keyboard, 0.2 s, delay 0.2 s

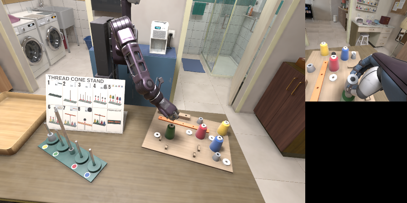R 133 495 554, 36 87 35, 70 0 -71, 20, tips 13 21 104, 20 53 106, 5 55 105, -8 35 47, -18 35 43. Base. Camera 1516, 5 61 79, 100 -7 0

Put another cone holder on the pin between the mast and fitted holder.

> a30 r5 w3 q3 x15
